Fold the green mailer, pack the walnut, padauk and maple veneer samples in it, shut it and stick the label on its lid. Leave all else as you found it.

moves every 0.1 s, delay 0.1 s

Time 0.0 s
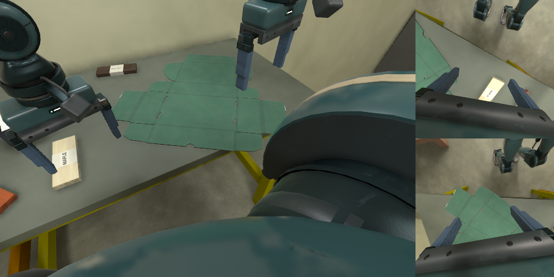C549 R527554340499600500428500431110e598513317 L444574307500600501428501431110e401529246 E457548

hold
E510499
E535495
E569490
E600485
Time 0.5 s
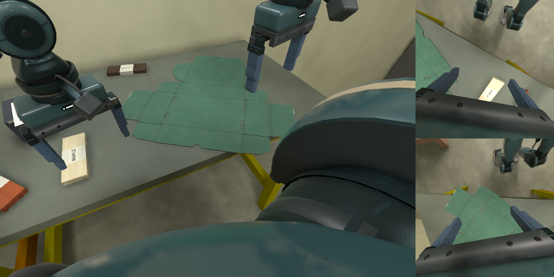C548 R540554336499600500420500440110e608513305 L454574313500600501420501440110e403529258 E463547

E620482
E622481
E606484
E574489
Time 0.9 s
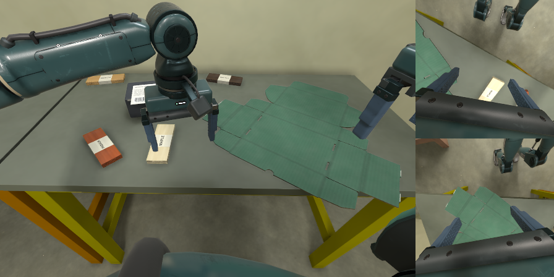C544 R587556303500600501401500485110e631515244 L500576325501600501401501485110e429531300 E492543

hold
hold
hold
hold
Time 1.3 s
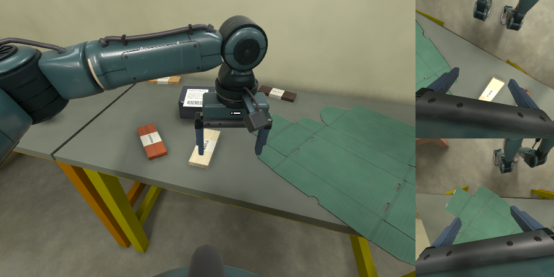C542 R596556290500600501400500499110e632515225 L514576324501600500400501499110e440531309 E500542

hold
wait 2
B501500497
B503501490
B506503479
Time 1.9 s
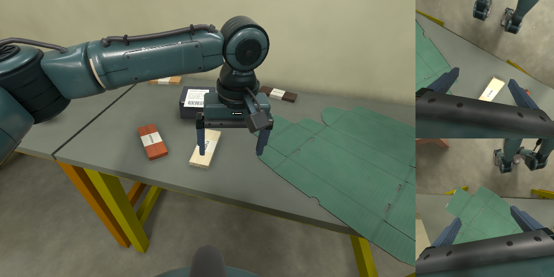C542 R596556290500600501400500499110e632515225 L514576324501600501400501499110e440531310 E500542

B509505468
B512506458
B515507449
B518507440
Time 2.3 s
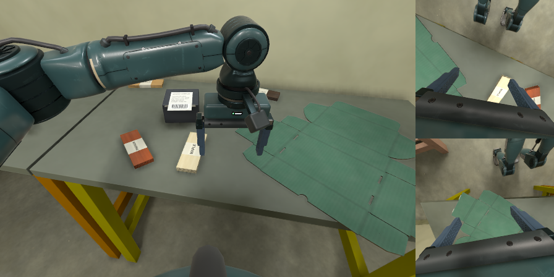C542 R596556290500600501400500499110e632516225 L514576324501600501400501499110e440531310 E500542

B520508434
B521509428
B522509424
B523509421
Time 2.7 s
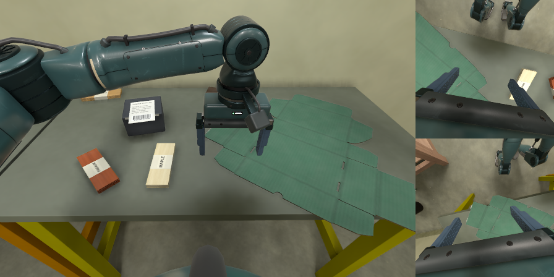C542 R596556290500600501400500499110e633516225 L514576324501600500400501499110e440531310 E500542

B524510419
B523510420
B523509422
B522509424
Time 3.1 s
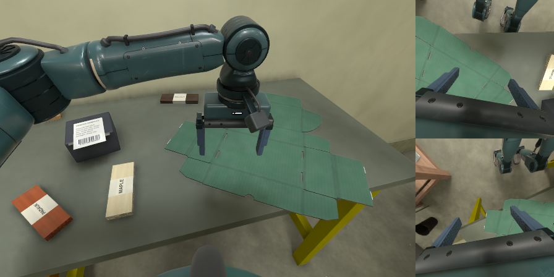C542 R596556290500600501400500499110e633516225 L514576324501600500400501499110e440531310 E500542

B520508429
B519508435
B517507443
B514507451
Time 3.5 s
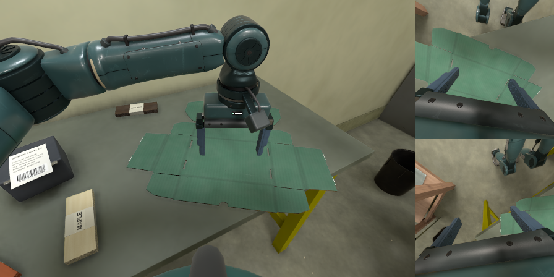C542 R596556290500600501400500499110e632516225 L514576324501600500400501499110e440531310 E500542

B511505460
B509504469
B506503480
B502501491
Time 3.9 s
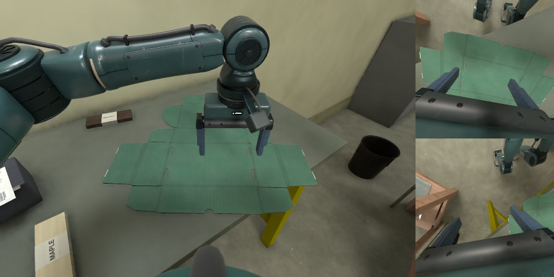C542 R596556290500600501400500499110e632516225 L514576324501600500400501499110e440531309 E500542

hold
hold
hold
hold
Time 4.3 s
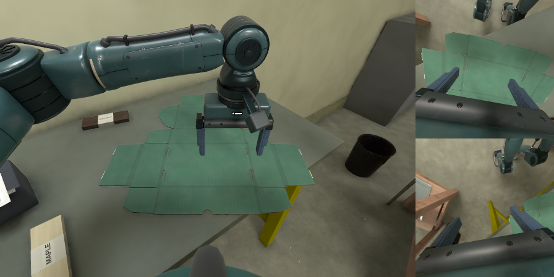C542 R596556290500600501400500499110e632516225 L514576324501600500400501499110e440531310 E500542

R490500506502503507491 L499500502
R479499513505505515482 L498501505500500500497
R472496518506507521500 L497501508500500499500
R468491521507508525485 L496501508
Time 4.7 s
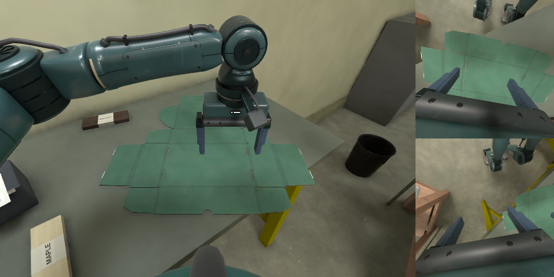C542 R589556295481598507402481505092e634520227 L513576326501600500400501499107e439531310 E500542

R464486523507510528500 L496501509500500499500
R461479526506511531491 L496502510499500499497
R461471528504512534500 L494502511
R462464529502512537491 L493502512500500499500
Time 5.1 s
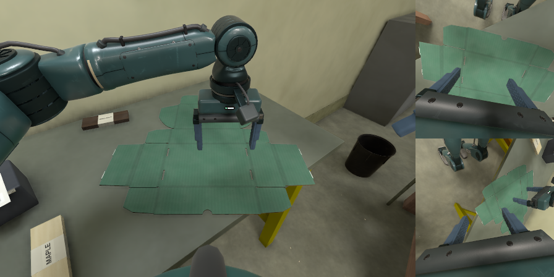C542 R573547305443579520422439517074e636529231 L511577330503600499400503499104e438532310 E500542

R465455530500513540500 L493502513
R468447532497513543490 L493503514500500499497
R475441534494512545500 L492503514500500499500
R482437535491511546493 L491504514500500498500
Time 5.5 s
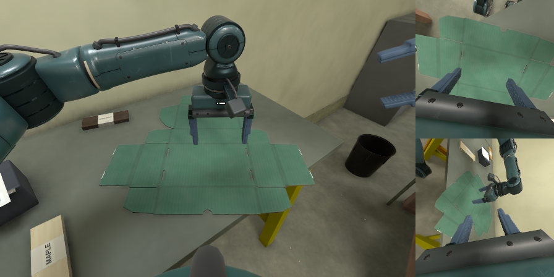C542 R560525319411534531475408530056e636539239 L508578336504600500400504499101e436534309 E500542

R490435537487510548500 L490504515
R498438539483509548500 L489504515500500499500
R506444544478507548500 L488504515
R511450548475505548500 L487504516500500499500
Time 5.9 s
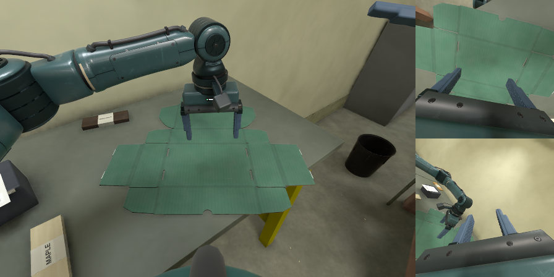C542 R558499335412479542543426552050e632552255 L503580342506600500400506500101e433535309 E500542

R513462553472503547500 L486505516
R513474557468501546500 L486505516500500499500
R510490561465500544500 L485505515
R505505563463500542500 L484505515500500499500
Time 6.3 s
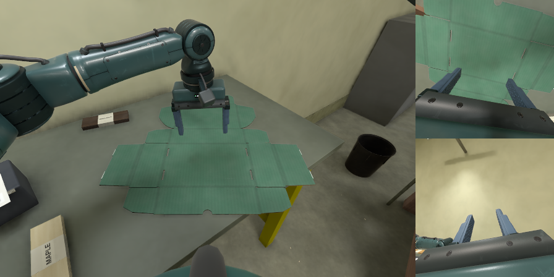C542 R563488359438451561571497570050e626554269 L497582349507600499400507500101e430537309 E500542

R497521564461499539500 L484506515
R489535562459499537500e488474525 L484506514
R480550557456499533500e485473526 L483506514
R472562549455500529500e482472527 L482507514
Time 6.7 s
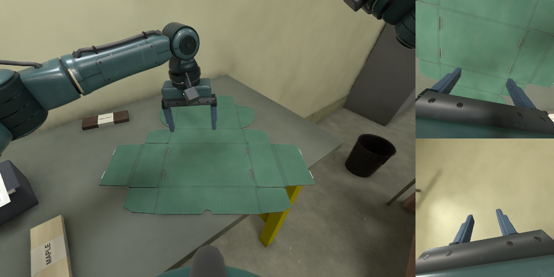C542 R558501385459468586551570550050e621544280 L490584355508600499400508500101e427538308 E500542

R464571538454501525500e489483516 L482507513500499499500e492500498
R458576526454502522500 L483507512
R453580513454503517500 L482506512501500500500
R452580501455504513500 L482507511
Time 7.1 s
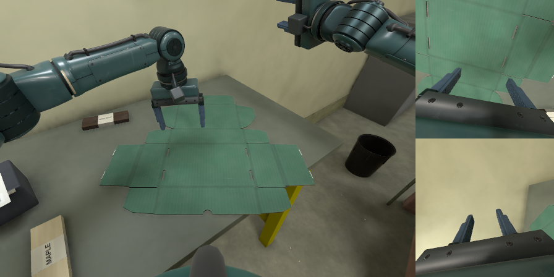C542 R541532397465517592522597490050e610538292 L482587361509600500400509499101e424539308 E500542

R455578488457505509500e469491523 L482506510
R458574478458506506500e470494520 L483506510
R462568468460507502500e467498520 L482506509
R466562462462507499500 L483506508
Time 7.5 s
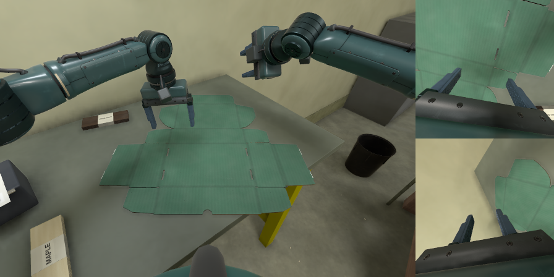C542 R522564388468565569510574434050e596536301 L474590365509600500400509499101e422540307 E500542

R473553458466507496500 L484506507
R477545455468506494500 L485504507
R483538455472506492500 L486505506e496497499
R487530457475506491500 L487505505e496497499
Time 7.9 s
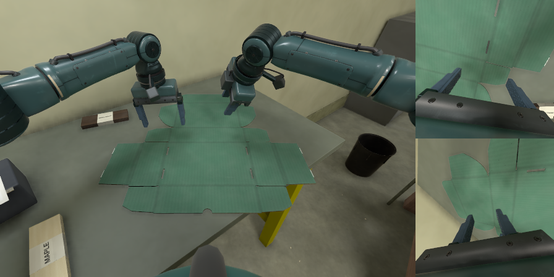C542 R512584370480592534506536407050e584537306 L468592368509600500400509499101e420541306 E500542

R492523460478505490500 L488504505e497502499
R495519464481504490500 L489505504e497504499
R496513469484504491500 L490504503
R497509474487503492500 L492503502500500501500
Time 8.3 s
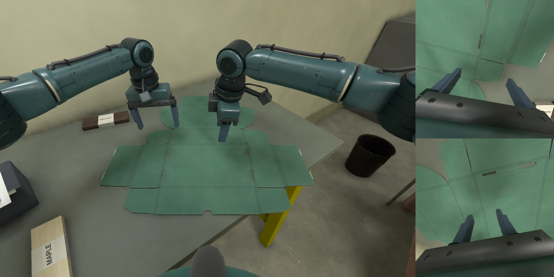C542 R509593354495600506503507400050e575538309 L463594369508600500400508499101e418542306 E500542

R499503485493502495500 L495500501
hold
hold
hold
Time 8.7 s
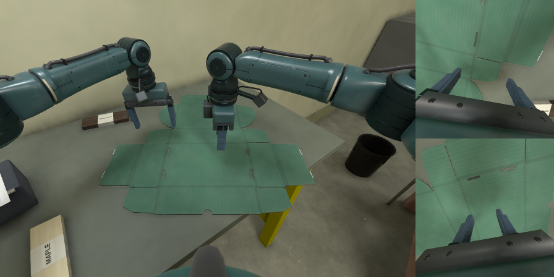C542 R509593350500600500501500400050e573538309 L462594370508600500400508499101e418542305 E500542

R498516500 L502512500
R497531500 L503523500
R498533500 L503526500
R499525501500500500500 L502520500
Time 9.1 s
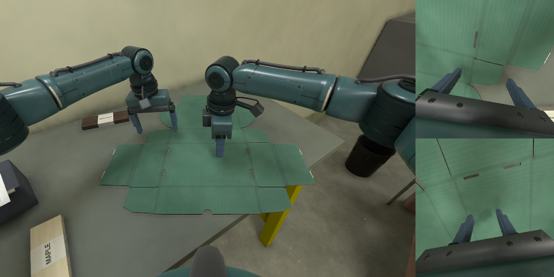C542 R508603350500600500501500400050e572543309 L462602370508600500400508499101e419546305 E500542

R500520500 L502512500
R501518500 L501505500
R501517500
hold
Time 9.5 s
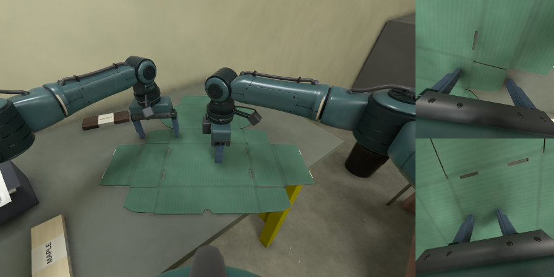C542 R508606351499600500501500400050e572546310 L463605370508600501400508499101e420548306 E500542

hold
L503501502
L506501502
L508501502
L508501502
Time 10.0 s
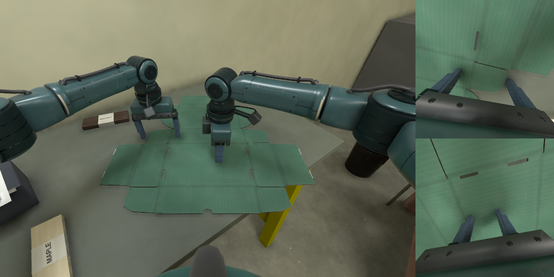C542 R508606351500600500501500400050e572546310 L465604370508600500400508499101e421548307 E500542

L506500502
L505498502500500499497
L505495501500500496500
L506492501500500493500
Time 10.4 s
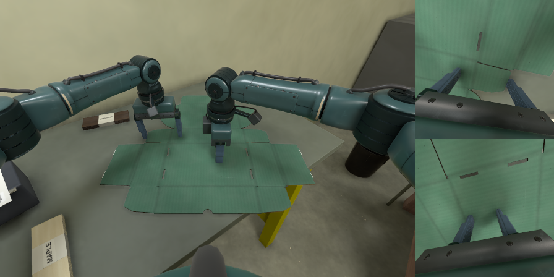C542 R509606351500600500501500400050e572546310 L465604370507600500400507498101e421547307 E500542

L507488501500501490500
L508485501500501488500
L509482502500500488500
L511482502499500490500e496494499
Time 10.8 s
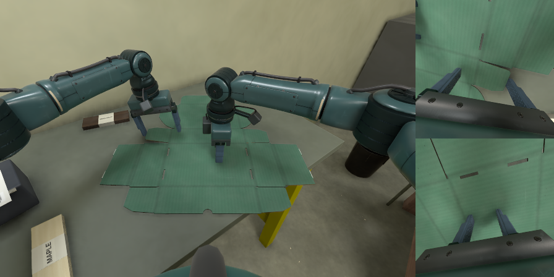C542 R509606351500600500501500400050e572546310 L465598370519598501402519498101e417547305 E500542

L516481501e502490501
L520482501500501496493
L526486502500501495500
L531492502500501493490
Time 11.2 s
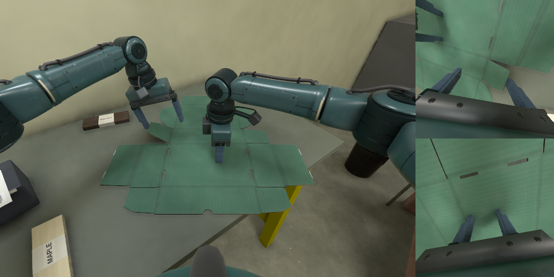C542 R509607351500600500501500400050e572546310 L470589370524597501403524498096e419543307 E500542

L532500502500501490500
L530508502499501487492
L527516502499501486500
L523523502499501486496
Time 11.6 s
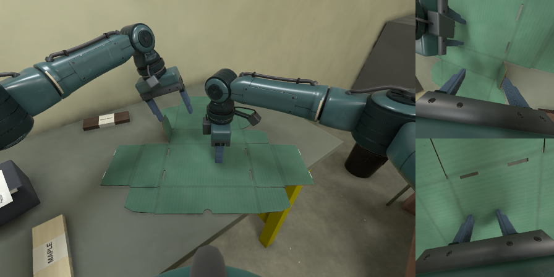C542 R508607351499600500501500400050e571546311 L481584371535594501406535499078e422544308 E500542

R501518500 L517529502499500487500
L517521503500500486500
L514517502501500488500
L509516502500500490505
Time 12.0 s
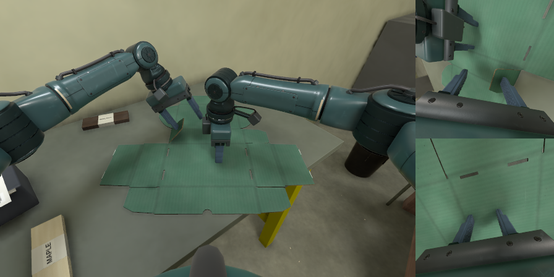C542 R508606351500600500501500400050e571546310 L489592370551586501414551499075e422553306 E500542

L495496501500500499500
L480474499500500507508e489477501
L465468492500500512500
L453477484499500514500
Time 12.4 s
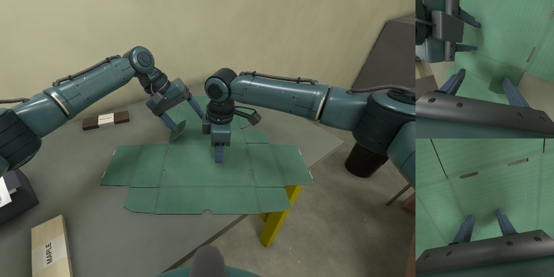C542 R508606351500600500501500400050e571546310 L484587369549587501413549499084e416547305 E500542

L446489478499500515500
L445498475499500514500
L444503473499500514500
L444507473499500515500e465492476
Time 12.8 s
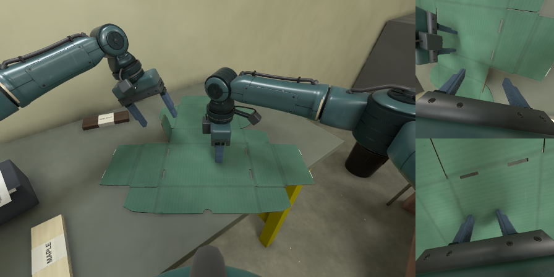C542 R508606351500600500501500400050e571546310 L462582359530595501405530499084e400543297 E500542

L450519474499500515500
L458532477499501513500
L472542483499501509500
L486542491499500504500
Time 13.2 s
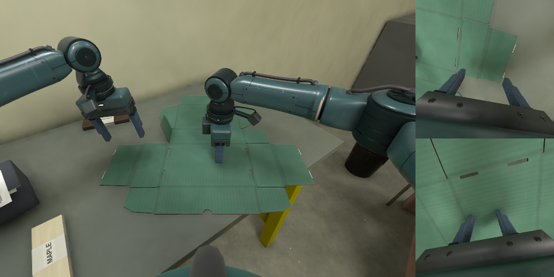C542 R508606351500600500501500400050e572546310 L442592348511599501401511499084e390545288 E500542

L496535496
L500525500
L501514501
L501506502
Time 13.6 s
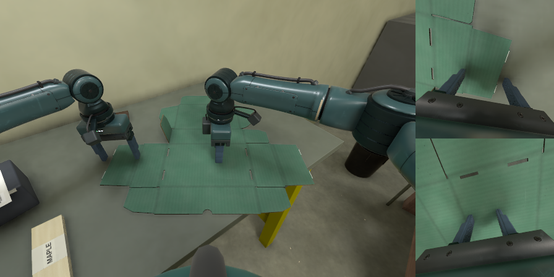C542 R508606351500600500501500400050e571546310 L440605345509600500400509499084e389549287 E500542

hold
hold
L505501502
L509501502
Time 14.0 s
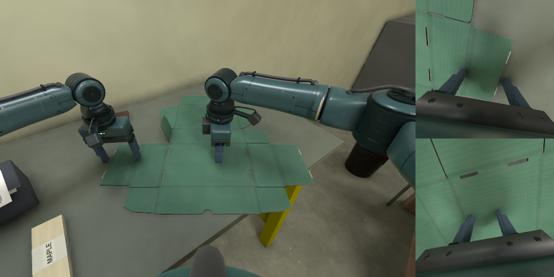C542 R508606351500600500501500400050e572546310 L441605346509600501400509499084e389549287 E500542

L510501502
L508501502
L506500502
L506498502
